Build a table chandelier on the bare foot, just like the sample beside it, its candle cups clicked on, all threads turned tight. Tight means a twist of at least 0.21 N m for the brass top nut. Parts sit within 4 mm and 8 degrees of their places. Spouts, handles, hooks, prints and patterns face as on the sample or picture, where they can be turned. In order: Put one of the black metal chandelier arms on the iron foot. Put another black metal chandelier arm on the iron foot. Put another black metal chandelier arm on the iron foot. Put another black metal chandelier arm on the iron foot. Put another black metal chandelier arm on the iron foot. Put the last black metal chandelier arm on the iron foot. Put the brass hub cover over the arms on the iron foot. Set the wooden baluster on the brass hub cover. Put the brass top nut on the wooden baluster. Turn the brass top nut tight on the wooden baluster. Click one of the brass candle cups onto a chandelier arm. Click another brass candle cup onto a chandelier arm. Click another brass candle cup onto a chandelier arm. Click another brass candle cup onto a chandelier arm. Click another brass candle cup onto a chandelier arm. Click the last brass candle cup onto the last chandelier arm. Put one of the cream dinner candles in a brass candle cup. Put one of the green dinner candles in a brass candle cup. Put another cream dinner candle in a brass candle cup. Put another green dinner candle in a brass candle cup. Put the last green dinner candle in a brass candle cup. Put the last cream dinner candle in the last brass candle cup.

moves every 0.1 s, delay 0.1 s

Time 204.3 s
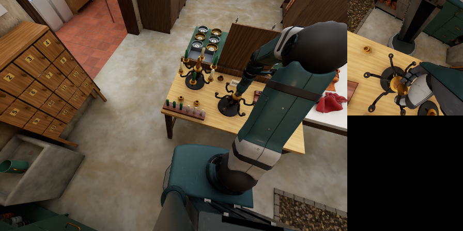C563 R602657378536580549452561436034t515522624i524571625m507572625e569541310

R500500500
R500500500500499500500m500499500
hold
hold
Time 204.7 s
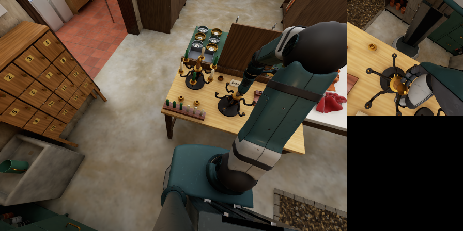C563 R602658378533580551457560433034t515522624i524571625m507571625e569541310

Rt500505500i500495500m500501500
R500500501500502500500
R499500502500509500500t500505500i500499500
R499499502500518500500t501500500i500498500
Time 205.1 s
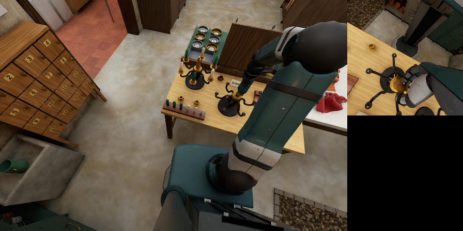C563 R602658378536580548453560436030t515526624i524570626m507572625e569541311

R498500503500533500500t501505499i499495499m500497500
R497500505500547500500t501511497i499492498m500494499
R497500506500554500500t500507498i499494498m500496499
R498500507500556500500t501508498i499494499
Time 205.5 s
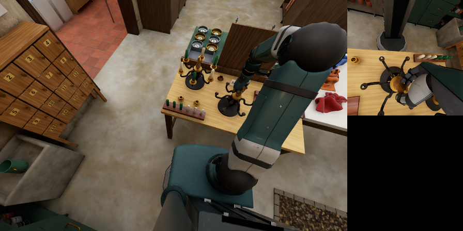C563 R602657378557580517423560477027t515527624i525569625m507571625e569544314

R500500508500557500500t501509498m499496499
R501500508500558500500t501511497i498493498m499495498
R503500507500558499500t501513496i498492498
R504500507501558499500t501514496
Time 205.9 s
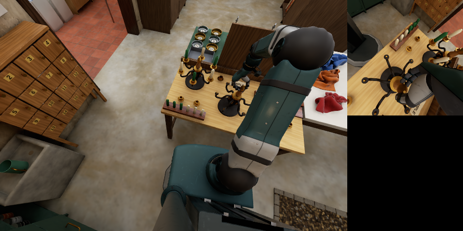C563 R602657379550580466433560543026t516527624i524568625m506569624e571549319

R506500506501557499500
R507500505501557499500
R507500503500558500500
R508500502500558500500
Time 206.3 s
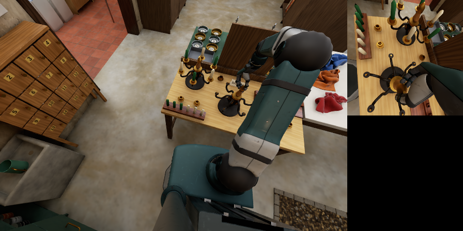C563 R602657380507580440491561579026t516527624i524567625m506568624e575552320

R508500501501557500500
R507500499501557499500t500516496m501499501
R507500497500558500500
R507500496500558500500
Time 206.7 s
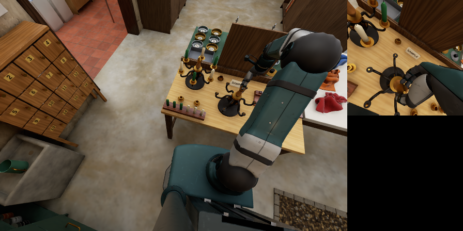C563 R603658379459580456555560558026t514526624i524566625m506568624e578550317

R505500495500557500500
R503500494500557500500
R502501494500558500500
R501501494500558500500t504515496i499496499m500497499
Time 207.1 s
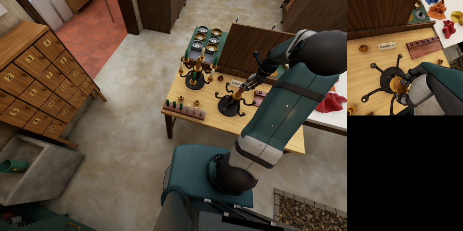C563 R603657379440580504580560495025t513527624i524566625m507568624e577545312

R499501494500557500500
R497501494500558500500
R496501495500558501500
R495501497499557501500
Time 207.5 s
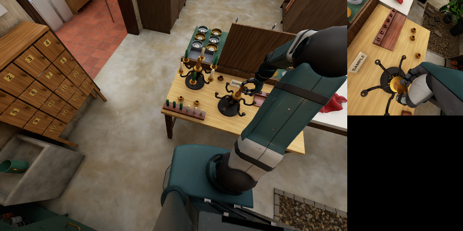C563 R603657378460580545554560442025t513527624i523566625m507568624e575542309

R494501498499555501500
R495501499500552500500
R496501500500540500500
R497501501500525500500
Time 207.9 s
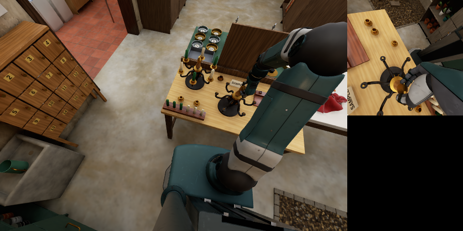C563 R603657378507580560491560421025t514527624i524567625m507569624e571540309

R499501501500512500500
R500501500500504500500
hold
Rt504514496i499494499
